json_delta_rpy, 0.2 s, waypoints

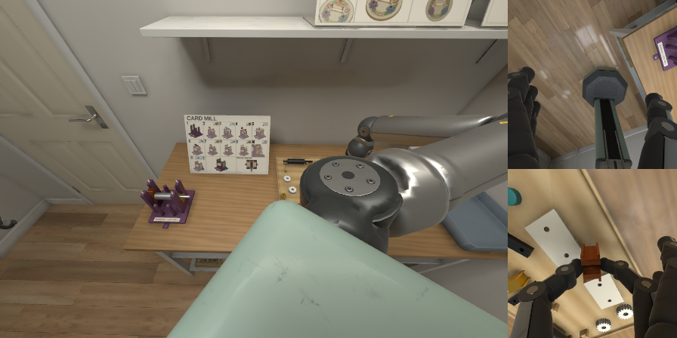R 64 -649 75, -1 2 -100, -13 99 2, 15, tips 0 -18 145, 23 81 144, 0 14 146, -23 83 143. L 595 191 373, 0 0 -100, 0 -100 0, 126, tips 0 76 145, 23 -74 147, 0 -74 147, -23 -74 147. Base. Head -54 48. Camera 99 -66 702, 39 -54 -75, -81 -59 0

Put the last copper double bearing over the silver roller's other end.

{"right": {"position": {"x": 52.5, "y": 35.5, "z": -0.1}, "rotation": {"roll": 0.3, "pitch": -0.4, "yaw": 10.0}, "grip": 0.00, "thumb": {"thumb_x": 0.0, "thumb_y": 16.8, "thumb_z": -7.7}, "index": {"index_x": 0.0, "index_y": -2.5, "index_z": 1.2}, "middle": {"middle_x": 0.0, "middle_y": -25.0, "middle_z": -13.3}, "ring": {"ring_x": 0.0, "ring_y": 0.0, "ring_z": -1.0}}, "left": {"position": {"x": -0.3, "y": 0.1, "z": -0.4}, "rotation": {"roll": -0.1, "pitch": 0.0, "yaw": 0.0}}, "base": {"forward": -0.1, "left": 0.0, "turn_left": 0.0}}
